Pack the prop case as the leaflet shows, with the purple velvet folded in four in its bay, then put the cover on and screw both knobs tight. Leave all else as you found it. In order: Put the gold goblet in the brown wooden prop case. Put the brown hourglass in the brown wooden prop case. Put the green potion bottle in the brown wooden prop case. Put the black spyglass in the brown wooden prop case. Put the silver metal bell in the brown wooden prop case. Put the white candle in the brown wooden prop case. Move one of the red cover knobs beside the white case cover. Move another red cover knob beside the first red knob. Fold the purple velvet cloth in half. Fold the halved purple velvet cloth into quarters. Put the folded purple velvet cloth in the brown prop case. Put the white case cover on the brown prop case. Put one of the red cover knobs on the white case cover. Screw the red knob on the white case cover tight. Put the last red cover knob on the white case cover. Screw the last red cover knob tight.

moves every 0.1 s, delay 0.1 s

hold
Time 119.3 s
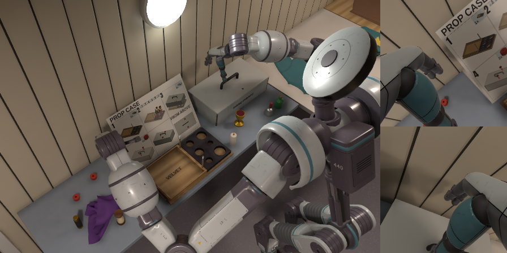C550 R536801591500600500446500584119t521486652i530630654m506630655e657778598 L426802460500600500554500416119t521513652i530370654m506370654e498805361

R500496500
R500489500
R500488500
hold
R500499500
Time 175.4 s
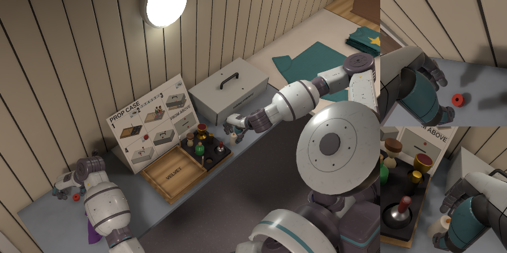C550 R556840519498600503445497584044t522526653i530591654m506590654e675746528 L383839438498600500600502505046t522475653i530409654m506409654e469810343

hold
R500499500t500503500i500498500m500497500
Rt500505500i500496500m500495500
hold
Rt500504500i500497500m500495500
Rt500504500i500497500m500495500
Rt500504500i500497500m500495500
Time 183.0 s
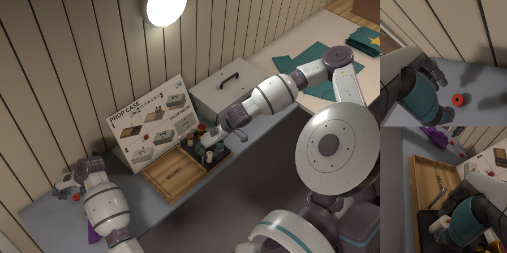C550 R526837489498600499402497481022t521535653i530578655m506577654e652740531 L383839438498600500600502505046t522475653i530409654m506409654e469811343

Rt500499500i500501500m500501500
R500500500500500500500
R500500500500499500500t500499500i500501500m500501500
Ri500502500m500502500
Rt500496500i500505500m500505500
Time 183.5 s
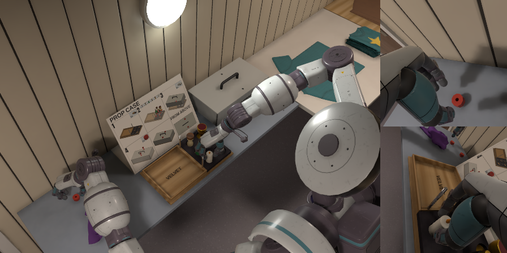C550 R526837489497600500402497482025t521533654i530580655m506579654e652740531 L383839438498600500600502505046t522475653i530409654m506409654e469811343

Rt500492500i500509500m500510500
Ri500509500m500510500
Rt500496500
Ri500502500
hold
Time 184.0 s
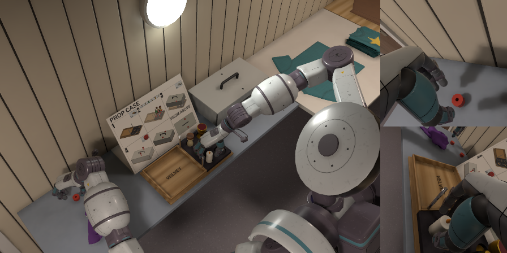C550 R526837489497600500402497481044t521526654i530590655m506590654e652740531 L383839438498600500600502505046t522475653i530409654m506409654e469811343

R500499500
hold
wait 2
L498514507t500496500i500502500m500503500
L497527514t500498500i500500501m500501500
R500501500 L498530512t500495500i500502500m500501500
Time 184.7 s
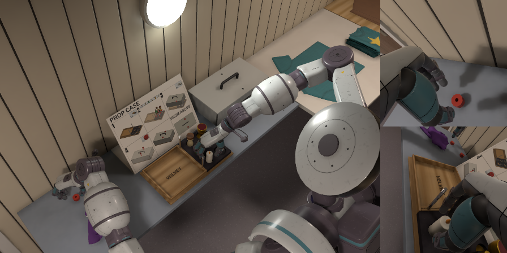C550 R526837489497600500402497481044t521526654i530590655m506590654e652740531 L382841439498600500600502505045t522474653i530409654m506409654e469811344

L499523506t500498500m500502500
L500513501t500499500m500501500
Lt500496500i500504500m500502500
L500500500t500501500i500502500
Lt500497500
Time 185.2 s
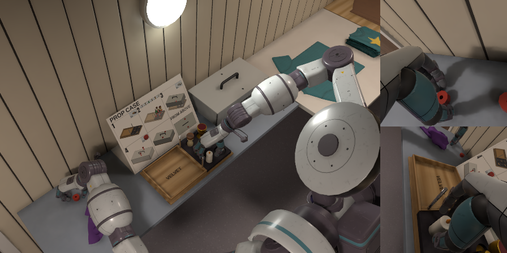C550 R526837489498600500402497481044t521526654i530590655m506590654e652740531 L382851442498600499600502505038t522470653i530412654m506411654e471814348

Lt499502500
hold
Lt500498500i500503500m500503500
Lt500496500i500504500m500505500
hold
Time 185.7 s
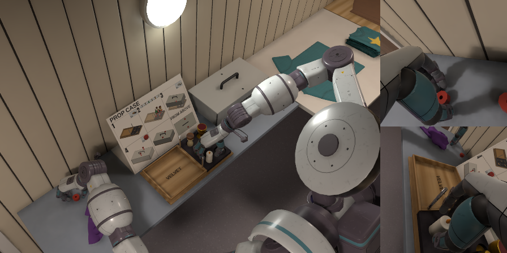C550 R526837489497600500402497481044t521526654i530590655m506590654e652740531 L382851443498600499600502505035t521469653i530414654m506414654e471814348

Lt500496500i500504500m500505500
Lt500496500i500504500m500505500
Li500504500m500505500
Lt500497500i500504500m500505500
Lt500501500i500504500m500499500
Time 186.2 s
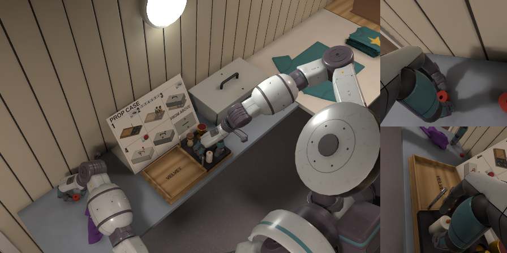C550 R526837489497600500402497481044t521526654i530590655m506590654e652740531 L382851443498600500600502505023t522464653i530421654m506420655e471814348

Li500504500
Li500504500
Li500504500
Lt500496499i500501499m500502499
Lt500492498i500502499m500503499
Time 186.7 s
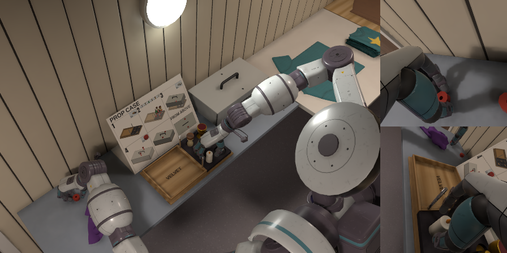C550 R526837489497600500402497481044t521526654i530590655m506590654e652740531 L382851443498600500600502505023t522466653i530425655m506419655e471814348

hold
Lt500494499
Lt500494499i500504499m500503499
Lt500493498i500505498
Lt500492498i500506498
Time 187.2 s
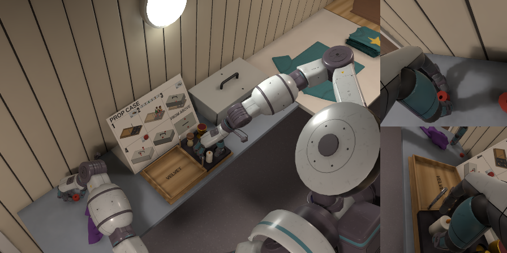C550 R526837489497600500402497481044t521526654i530590655m506590654e652740531 L382851443498600499600502505020t522463653i530425654m505420654e471814348

Lm501504499
hold
R502488502500501500500 L501487500
R506468505500502500500 L502463500
R517460514500508500500e531482495 L513451501500502500500t501491498e491486495
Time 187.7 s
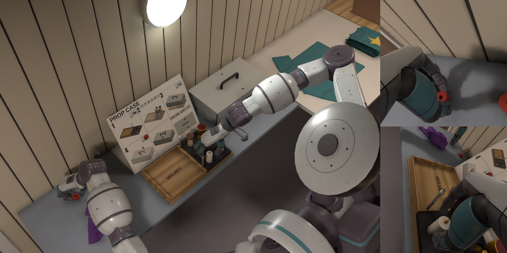C550 R527834490497600500402497482044t521526654i530590655m506590654e653739531 L382848443498600500600502505019t522463653i530426654m506421654e471814347

R532472527500516500500e547490494 L531458502500505500500
R543485536499521500500e556503490 L546472503499508500500
R546489540499523499500e559507488 L555482505499510499500t501489497i500506498m500504498
R545489541500523499500e556507486 L559485505500511499500t501488497i499507498m500505498
R545490541500523499500e553508484 L561489504499511499500t501487497
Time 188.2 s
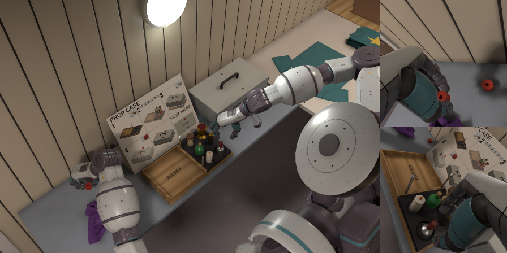C550 R546821507497600499401497515044t521526654i530590655m506590654e679736527 L403830445497600500600503493019t522463653i530426654m506421654e469812341

R545490540500523499500e550509482 L561487504499511498500
R545490541500523499500e546509481 L561486505499511498500i500508498
R546490542500523499500e542509480 L561488507499510498500
R546490542500523499500e538509480 L560490512499510499500
R546490541501523499500e534509481 L557494519499511499500
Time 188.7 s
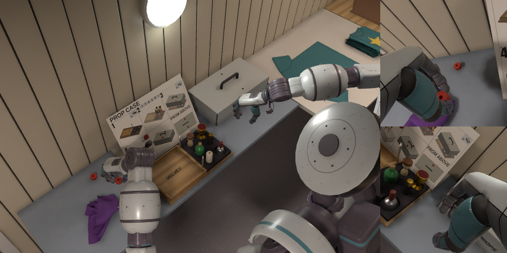C550 R570815529497600499417498555044t521526654i530590655m506590654e706741517 L435822448497600500596503473019t522462653i530426654m506421654e472816336

R545490541501523498500e530508481 L554498528499511498500
R545490541500524498500e526508482 L552499534500511498500
R545490542500524499500e523508483 L552501537500511499500t500490498i500506498
R546489542500523499500 L552501537499511499500t500492498i500505498m500504499
R546489542500523499500 L551500537500511499500
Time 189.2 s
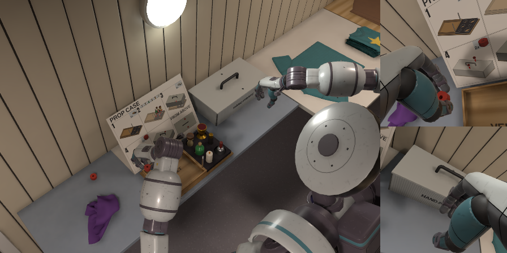C550 R595810551498600500448499585044t521526654i530590655m506590654e722746506 L464821464498600500589502454019t522463653i530426654m506421654e476820348

R546490542501523498500 L551500536500511500500
R545490542501523498500 L551501536500510500500e512503537
R535492532500518499500 L551501536500510499500e512502537
R517496516500509499500 L550500537500511499500t500491498e515502538
L551500536500511499500t500492498e517502538
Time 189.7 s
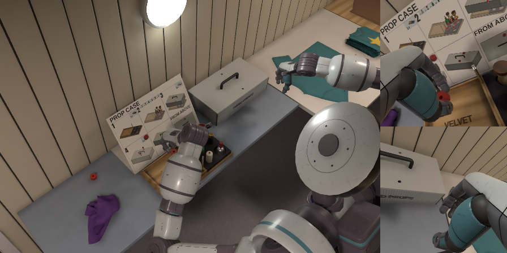C550 R616805570498600499483501598044t521526654i530590655m506590654e729749500 L491822484498600500578501438019t522463653i530426654m506421654e482823369

L550499536501511499500t500491498e518500537
L550501536501511500500t500489497i499506498e520500536
L551500536501511500500t500488497i499507498m500505498e521499537
L552500536501510499500t500487497e512487536
L552500536500510499500e496468534
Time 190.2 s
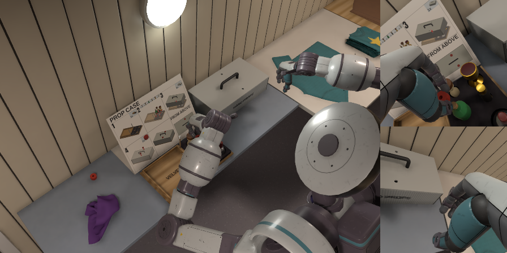C550 R616805570500600500483500599044t521526654i530590655m506590654e729749500 L518822504499600501564501423019t522463653i529426654m506421654e492823390

L550499536501511500500t500489497e490456535
L549500536501511499500t500488497e503469535
L550500536501511498500e519486535
L551500536501511499500e528493535
L551500536501511499500e530493534
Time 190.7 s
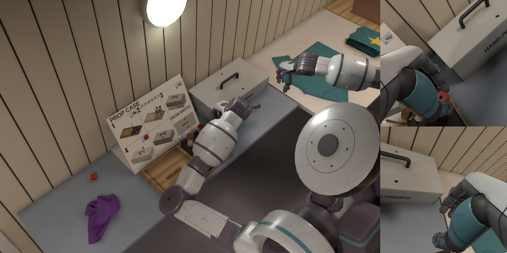C550 R616805570500600500483500599044t521526654i530590655m506590654e729749500 L546822524499600500548501412019t522462653i529425654m505421654e494808410

L551500536501511499500e530490533
R500500500 L546505533501510499500e519478529
L538515527501508499500e506467524
L524530518501505499500e494466514
L510547508e490479504
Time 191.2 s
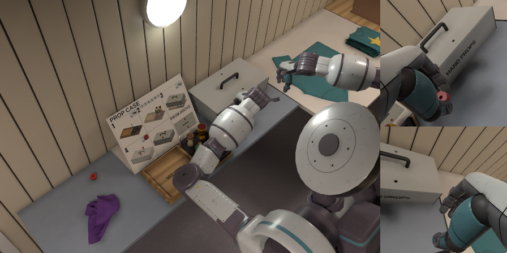C550 R617805570500600500483500599044t521526654i530590655m506590654e729749500 L570826541499600500532500405019t522462653i529425654m505421654e506797427

L500554502e494501495
L498552499e500518491
L499537499501500499500e502518492
L499517500
hold
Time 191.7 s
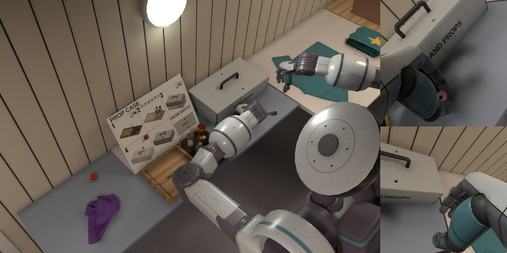C550 R616805570500600500483500599044t521526654i530590655m506590654e729749500 L571850542499600501531501405019t522462653i529425654m505421654e505797427

Lt499492498i500505499m501504499
hold
L500501500
L500503500t499492498m500504498
L500505500
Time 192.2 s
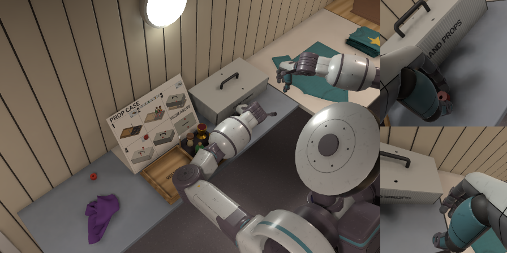C550 R616805570500600500483500599044t521526654i530590655m506590654e729749500 L571850542500600501531501405019t522463653i530425655m506421655e505797426

L500505500
L500505500
L500500500i500505498
Lt500490497
hold
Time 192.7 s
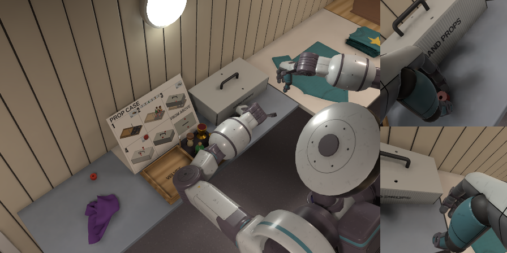C550 R617805570500600500483500599044t521526654i530590655m506590654e729749500 L571851542500600501531501405019t521463653i530426654m506421654e506798426

hold
hold
hold
Lt500493499i500504499
L500500500500501500500t500498500i500501500m500501500
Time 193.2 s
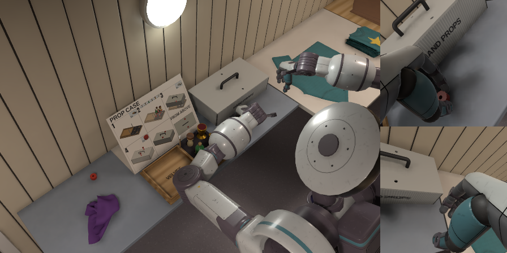C550 R616805570500600500483500599044t521526654i530590655m506590654e729749500 L571851542500600501531501405019t521463653i530426654m506421654e506798426

Lt500501500i500499500m500499500
L500500500500499500500
L500500500500499500500i500499500m500499500
Lt500501500i500499500m500499500
Lt500503500i500497500m500497500
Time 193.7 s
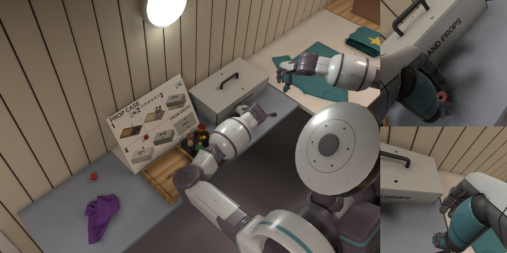C550 R616805570500600500483500599044t521526654i530590655m506590654e729749500 L571851542500600501531501405022t521465653i530424654m506419654e506798426

Lt500507500i500491500m500493500
Lt500507500i500489500m500493500
hold
hold
L500474500
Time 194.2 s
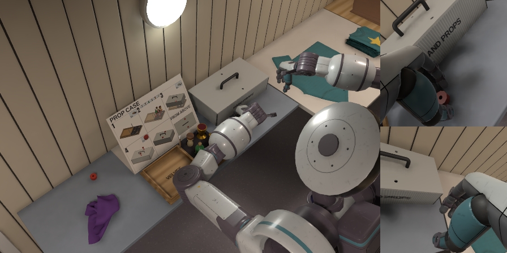C550 R616805570500600500483500599044t521526654i530590655m506590654e729749500 L571851542500600501531501405039t521472653i530413654m505412654e506798426

L500448500t500503500i500496500m500497500e492475507
L499436499t500503500e491468509
L497442496e491471507
L486455489499498500500
L472471481499496500500
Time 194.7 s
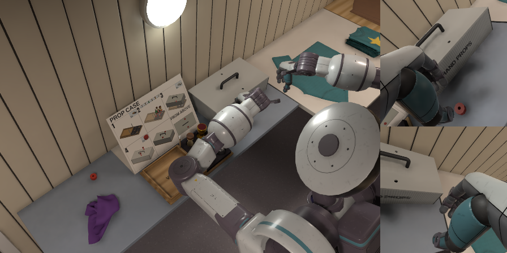C550 R617805570500600500483500599044t521526654i530590655m506590654e729749500 L570825541500600502531502405045t521475653i530409654m505409654e502787429

L458486473500495500500e468496474
L451496466500494500500e463500465
L448500463499493500500e463503461
L449501463499493500500e465504459
L449501464499493500500e467502458
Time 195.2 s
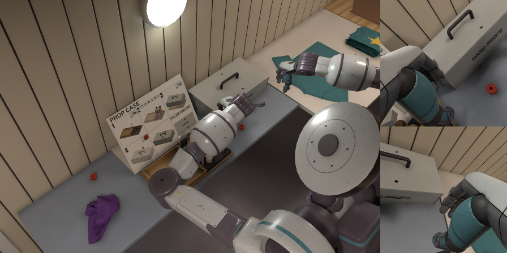C550 R616805570500600500483500599044t521526654i530590655m506590654e729749500 L547819525499600502541502409046t521475653i530409654m505409654e485785414

L448501464499493500500e469500456
L448501464499493500500e471499455
L448501464499493500500e473499454
L449501464499493500500e475499453
L449500464499494500500e478497452
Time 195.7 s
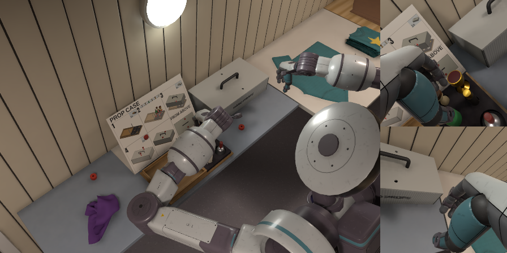C550 R616805570500600500483500599044t521526654i530590655m506590654e729749500 L519820505499600502553502415046t521475653i530409654m505409654e469786390

L449500464499494500500e480496452
L449500464499493500500e482495451
L449501464500493500500e485494451
L449499465500493501500e487492451
L450501464499493500500e490493452
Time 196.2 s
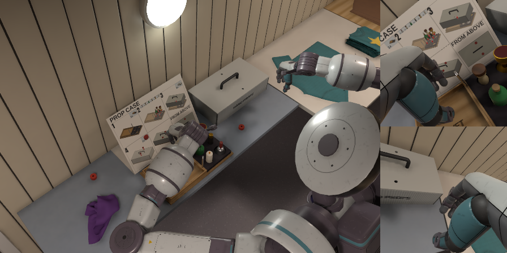C550 R616805570499600500483500599044t521526654i530590655m506590654e729749500 L492820485499600502563502422046t521475653i530409654m505409654e459784363

L449500464499493500500e492492452
L449500464500493500500e494491452
L449500464500493500500e496491454
L449500464500493500500e498490456
L449500465500494500500e500491458
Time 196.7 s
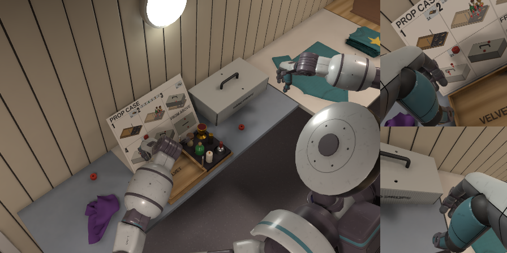C550 R616805570500600500483500599044t521526654i530590655m506590654e729749500 L465820465499600501572502431046t521475653i530409654m505409654e455779337

L449502469500494500500e501491463
L448504474500493501500e501491472
L447510489500493501500
L446516503500493500500
L446521513500493500500
